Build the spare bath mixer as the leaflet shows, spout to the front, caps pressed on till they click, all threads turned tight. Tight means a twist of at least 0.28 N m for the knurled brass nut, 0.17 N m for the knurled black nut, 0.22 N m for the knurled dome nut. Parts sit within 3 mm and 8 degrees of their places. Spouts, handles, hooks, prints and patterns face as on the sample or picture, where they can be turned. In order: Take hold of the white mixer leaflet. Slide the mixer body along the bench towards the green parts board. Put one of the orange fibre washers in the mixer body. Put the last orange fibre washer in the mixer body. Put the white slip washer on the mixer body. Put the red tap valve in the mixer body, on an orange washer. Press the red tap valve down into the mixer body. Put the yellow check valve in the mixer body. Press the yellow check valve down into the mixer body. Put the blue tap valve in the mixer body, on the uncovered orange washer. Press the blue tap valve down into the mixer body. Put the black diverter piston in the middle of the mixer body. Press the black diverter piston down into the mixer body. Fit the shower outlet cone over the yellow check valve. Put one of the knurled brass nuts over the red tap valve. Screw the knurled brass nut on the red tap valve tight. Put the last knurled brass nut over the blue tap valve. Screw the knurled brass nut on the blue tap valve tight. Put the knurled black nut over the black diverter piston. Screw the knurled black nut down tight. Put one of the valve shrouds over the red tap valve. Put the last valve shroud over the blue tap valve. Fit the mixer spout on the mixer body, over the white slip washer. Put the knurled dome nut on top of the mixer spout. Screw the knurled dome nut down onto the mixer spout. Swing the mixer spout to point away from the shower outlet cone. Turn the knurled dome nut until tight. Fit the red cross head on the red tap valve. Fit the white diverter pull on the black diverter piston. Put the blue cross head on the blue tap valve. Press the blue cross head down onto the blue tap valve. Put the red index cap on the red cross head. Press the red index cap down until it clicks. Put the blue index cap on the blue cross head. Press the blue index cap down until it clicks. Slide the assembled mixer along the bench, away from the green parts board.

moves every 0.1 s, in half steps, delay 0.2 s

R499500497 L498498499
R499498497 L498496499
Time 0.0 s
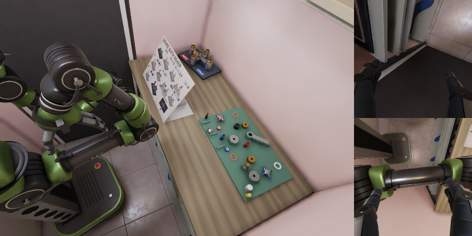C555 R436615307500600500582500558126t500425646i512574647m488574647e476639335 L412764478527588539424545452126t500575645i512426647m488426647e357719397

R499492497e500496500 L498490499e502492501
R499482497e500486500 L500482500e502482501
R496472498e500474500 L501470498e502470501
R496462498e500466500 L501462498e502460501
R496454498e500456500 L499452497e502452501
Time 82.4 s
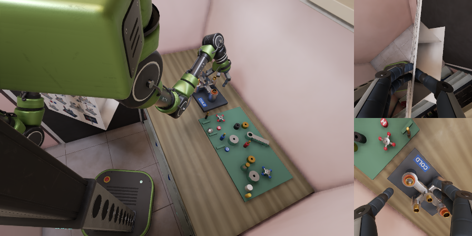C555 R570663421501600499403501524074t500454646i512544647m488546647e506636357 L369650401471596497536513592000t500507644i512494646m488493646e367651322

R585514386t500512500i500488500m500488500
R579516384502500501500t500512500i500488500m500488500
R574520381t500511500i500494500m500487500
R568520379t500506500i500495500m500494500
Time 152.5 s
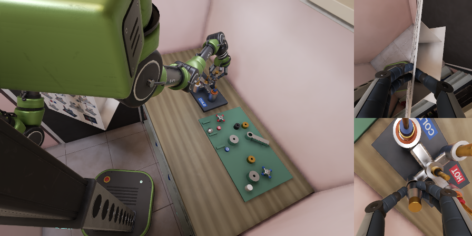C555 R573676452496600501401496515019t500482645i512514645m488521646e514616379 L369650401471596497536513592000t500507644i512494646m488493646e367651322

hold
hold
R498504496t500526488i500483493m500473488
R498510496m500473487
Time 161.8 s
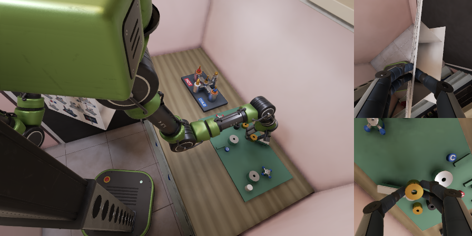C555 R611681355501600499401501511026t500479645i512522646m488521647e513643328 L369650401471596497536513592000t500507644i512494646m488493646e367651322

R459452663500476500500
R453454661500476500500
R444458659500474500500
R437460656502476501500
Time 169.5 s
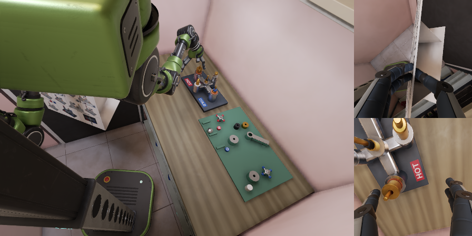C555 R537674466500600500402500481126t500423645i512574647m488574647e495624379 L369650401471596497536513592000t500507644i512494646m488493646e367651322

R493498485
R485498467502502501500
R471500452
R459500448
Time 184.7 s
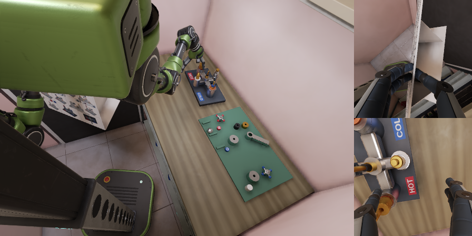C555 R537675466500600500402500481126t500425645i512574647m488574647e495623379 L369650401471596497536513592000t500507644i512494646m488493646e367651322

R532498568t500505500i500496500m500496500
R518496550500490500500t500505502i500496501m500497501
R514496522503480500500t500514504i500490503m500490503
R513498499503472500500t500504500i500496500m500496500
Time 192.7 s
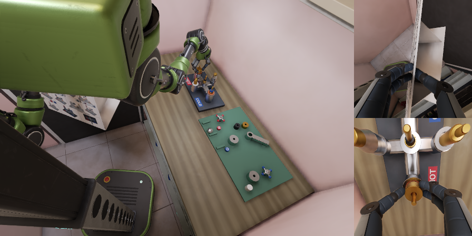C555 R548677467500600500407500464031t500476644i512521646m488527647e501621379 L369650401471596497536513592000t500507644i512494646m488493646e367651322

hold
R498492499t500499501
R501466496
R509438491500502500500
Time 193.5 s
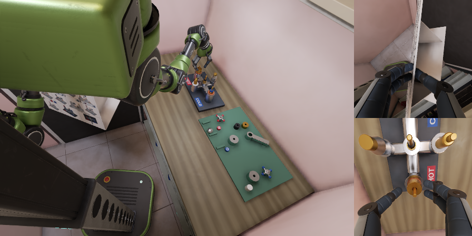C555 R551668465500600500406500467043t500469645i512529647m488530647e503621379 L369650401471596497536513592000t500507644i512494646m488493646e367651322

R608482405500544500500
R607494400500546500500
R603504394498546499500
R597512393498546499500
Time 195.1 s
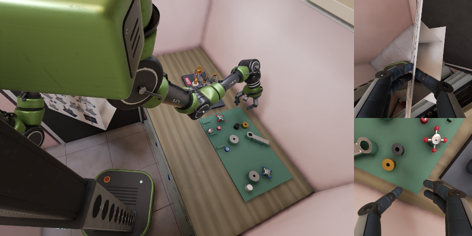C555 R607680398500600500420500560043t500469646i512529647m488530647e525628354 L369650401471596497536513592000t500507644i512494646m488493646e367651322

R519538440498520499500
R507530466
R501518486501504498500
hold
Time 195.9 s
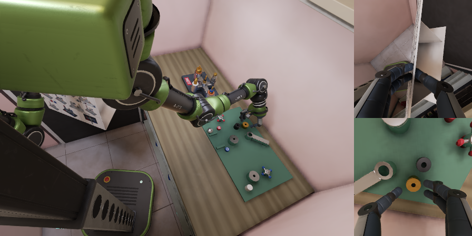C555 R614691380500600500434500575043t500469646i512529647m488530647e529629347 L369650401471596497536513592000t500507644i512494646m488493646e367651322

hold
R498506499
R498520499
R498532499
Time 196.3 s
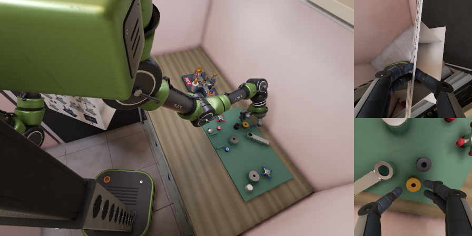C555 R614691380500600500434500575043t500469646i512529647m488530647e529628347 L369650401471596497536513592000t500507644i512494646m488493646e367651322

R498536499
R497528498
R497516498
hold
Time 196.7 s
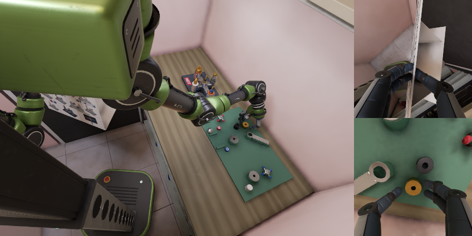C555 R614696380500600500434500575043t500469646i512529647m488530647e529628348 L369650401471596497536513592000t500507644i512494646m488493646e367651322

hold
Rt500505500i500495500m500495500
hold
Rt500505500i500495500m500495500
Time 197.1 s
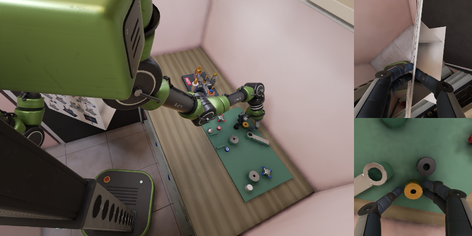C555 R614698380500600500434500575043t500469646i512529647m488530647e529628348 L369650401471596497536513592000t500507644i512494646m488493646e367651322

Rt500505500i500495500m500495500
Rt500505500i500495500m500495500
Rt500505500i500495500m500495500
Rt500499500i500500499m500495500
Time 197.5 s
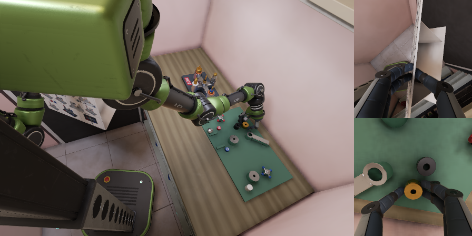C555 R614698380500600500434500575030t500476646i512523647m488523647e529628348 L369650401471596497536513592000t500507644i512494646m488493646e367651322

Rt500504499i500497499m500497499
Rt500511496i500492497m500494497
R500498497t500514495i500491497m500493497
Rt500512496
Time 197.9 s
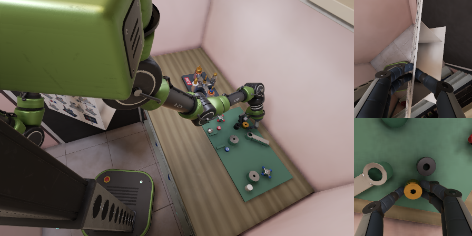C555 R614698380500600500434500575029t500475646i512522646m488521647e529628348 L369650401471596497536513592000t500507644i512494646m488493646e367651322

Ri500491498m500492498
hold
hold
R498468499
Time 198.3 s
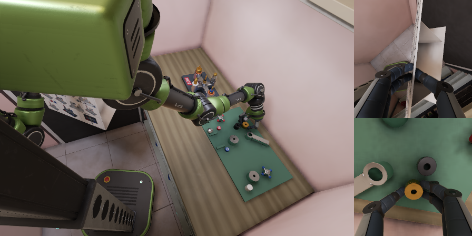C555 R614698380500600500434500575027t500478645i512522646m488521646e530628348 L369650401471596497536513592000t500507644i512494646m488493646e367651322

R494438505500498500500
R476412527500486500500
R451404554499472502500
R426404582500456503500t500512496i500489497m500490497
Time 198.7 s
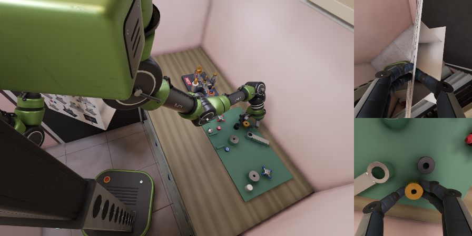C555 R614694380500600500434500575027t500478645i512522647m488521646e529628348 L369650401471596497536513592000t500507644i512494646m488493646e367651322

R408406597500446503500t500514495i500488496m500489496
R395412604500440503500t500515495i500486496m500488496
R388418604499438502500
R379426603499436502500
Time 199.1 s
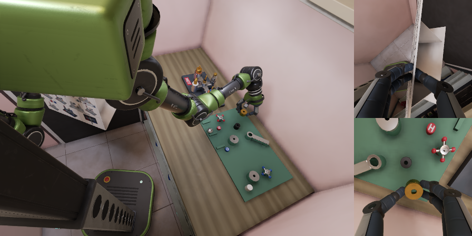C555 R604679392500600500420500560026t500478645i512522647m488521646e522632350 L369650401471596497536513592000t500507644i512494646m488493646e367651322

R373432598499434502500
R367444592499432504500
R366454583499434504500
R386476566499446504500
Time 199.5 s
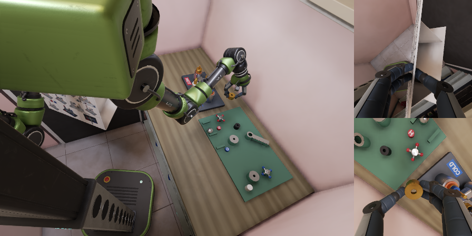C555 R585666409499600499404500528026t500478645i512522647m488521646e512635354 L369650401471596497536513592000t500507644i512494646m488493646e367651322

R413494546499460502500
R451504524500476500500
R476504510
R492500501502496501500
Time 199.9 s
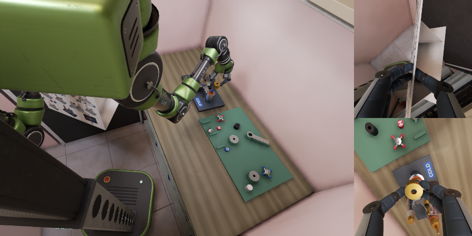C555 R565661422498600497400498495026t500478645i512522647m488521646e504638355 L369650401471596497536513592000t500507644i512494646m488493646e367651322

hold
hold
hold
hold
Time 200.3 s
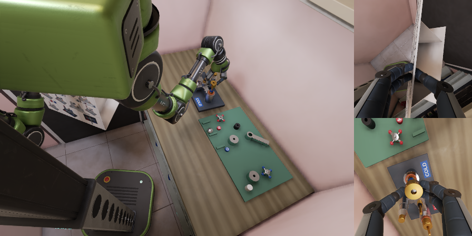C555 R562662423498600497401498489026t500478645i512522647m488521646e502638355 L369650401471596497536513592000t500507644i512494646m488493646e367651322

hold
hold
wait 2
R503504500
R506510502502500501500
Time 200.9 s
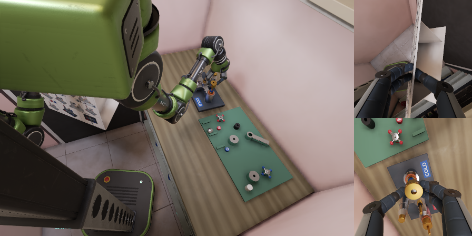C555 R563662423498600497401498490026t500478645i512522647m488521646e502638355 L369650401471596497536513592000t500507644i512494646m488493646e367651322

R508518503
R506524502
R503528500
R500530497
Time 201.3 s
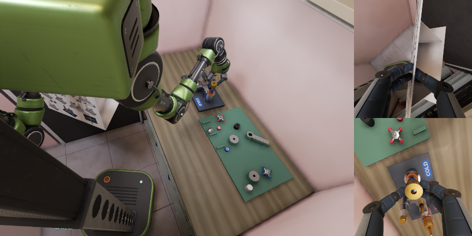C555 R564664424498600498401497490026t500478645i512522647m488521646e503638355 L369650401471596497536513592000t500507644i512494646m488493646e367651322

R498528499
R497524498
R498514499
hold
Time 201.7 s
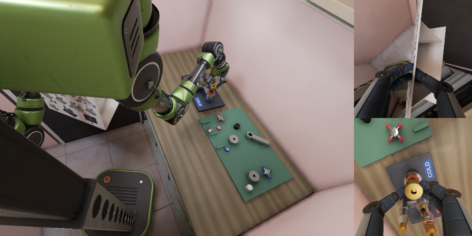C555 R564670424498600498401497490026t500478645i512522647m488521646e502639354 L369650401471596497536513592000t500507644i512494646m488493646e367651322

hold
hold
R498506496
R498516496
R498524496
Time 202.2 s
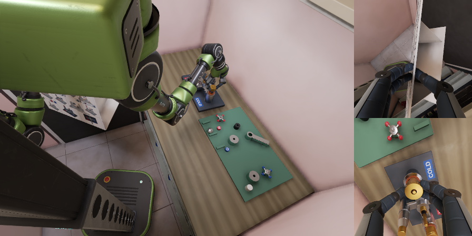C555 R564671424498600498401497490026t500478645i512522647m488521646e502639354 L369650401471596497536513592000t500507644i512494646m488493646e367651322

R498522499501502498500
R498514499501514498500
R498506499501526498500
R500500497500536500500
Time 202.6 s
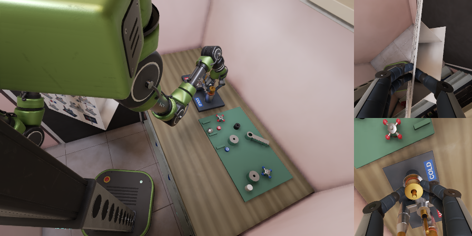C555 R564675424498600498401497490026t500478645i512522647m488521646e502640353 L369650401471596497536513592000t500507644i512494646m488493646e367651322

R500498497500538500500
R500498497500540500500
R500498497500538500500t500511497i500489497m500491497
R500496497500528500500t500504499i500496499m500497499
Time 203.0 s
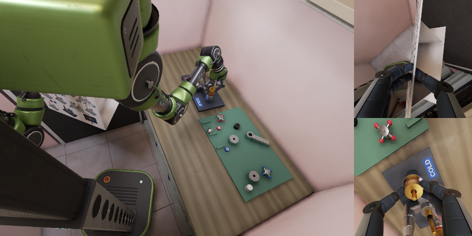C555 R564676424498600499400498507026t500478645i512522647m488521646e502639355 L369650401471596497536513592000t500507644i512494646m488493646e367651322

R500492497t500499500i500501500m500501500
Rt500498500i500502500m500502500
Rt500497500i500503500m500503500
Rt500496500i500504500m500504500
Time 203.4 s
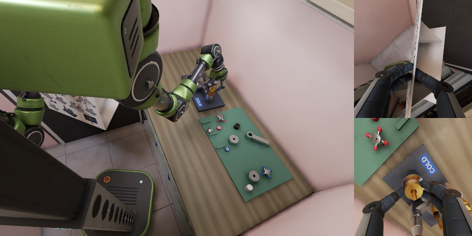C555 R564676424497600499403498524028t500477645i512523647m488522646e503637357 L369650401471596497536513592000t500507644i512494646m488493646e367651322

Rt500491500i500509500m500509500
hold
Rm500506500
hold
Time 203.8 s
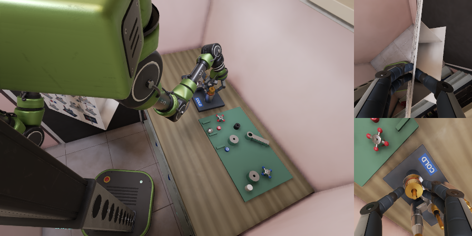C555 R564675424497600499403498524039t500472645i512528647m488527647e503637357 L369650401471596498536513592000t500507644i512494646m488493646e367651322

R497498498t500496500i500503499m500504500
R488498499t500488500i500511499m500512500
R479496502501500498500t500496500i500503500m500504500
R469496505t500491500i500509500m500509500
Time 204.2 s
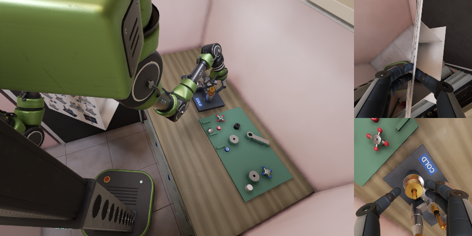C555 R564675424497600499403498524053t500465645i512535647m488534647e503637357 L369650401471596497536513592000t500507644i512494646m488493646e367651322

R464494506501500496500t500496500i500504500m500504500
R461496506t500488500i500512500m500512500
R461496506501500496500t500497500i500504500m500504500
R464496506t500491500i500510500m500509500
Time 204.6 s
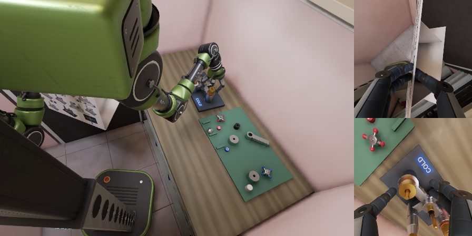C555 R560675425498600499403498524069t500456645i512542647m488543647e501638356 L369650401471596497536513592000t500507644i512494646m488493646e367651322

R468496504501500498500t500485500i500515500m500515500
R473496503t500478499i500521500m500522500
R482496502t500481499i500516500m500516500
Rt500487498i500512499m500512499
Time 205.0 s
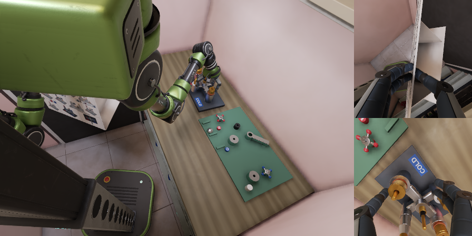C555 R555674426500600500403500524097t500440645i512554647m488554647e498639356 L369650401471596497536513592000t500507644i512494646m488493646e367651322

Rt500498500
Rt500503502i500503500
hold
Rt500502501
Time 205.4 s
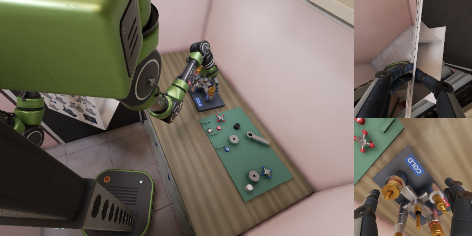C555 R552674426500600500403500524126t500421644i512573646m488573647e497639356 L369650401471596497536513592000t500507644i512494646m488493646e367651322

hold
R488498489
R472500475
R453500466
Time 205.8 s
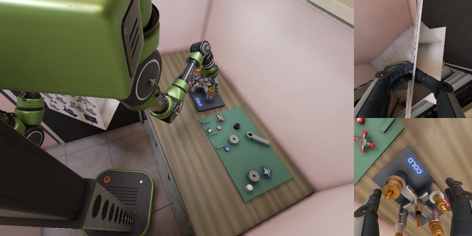C555 R553674426500600500403500524126t500425646i512574647m488574646e497640356 L369650401471596497536513592000t500507644i512494646m488493646e367651322

R439500471502500501500
R437498492
R440498518t500503501
R458498541
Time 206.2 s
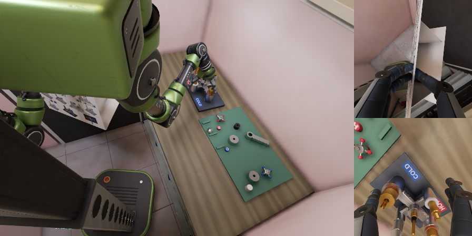C555 R547674422500600500403500524126t500423645i512574647m488574646e494642351 L369650401471596497536513592000t500507644i512494646m488493646e367651322

R479500556
R506498561
R529500555
R546498536t500499500
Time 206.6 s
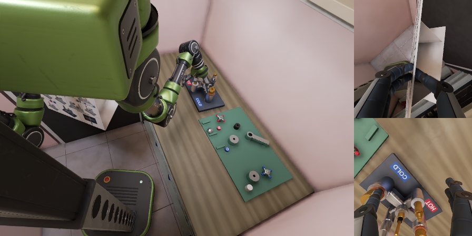C555 R539674428500600500403500525126t500426646i512574647m488574646e492640356 L369650401471596498536513592000t500507644i512494646m488493646e367651322

R559498510
R556496484
R541498460
R523498445t500498499
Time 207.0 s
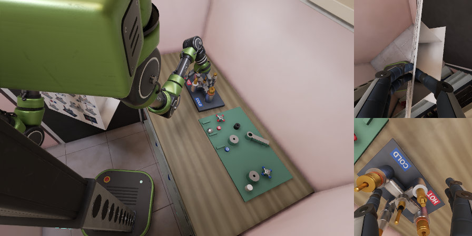C555 R546675435500600500403500524126t500426646i512574647m488574646e497637360 L369650401471596497536513592000t500507644i512494646m488493646e367651322

R501500437
R478500438
R457498450t500503501
R444498472t500504502
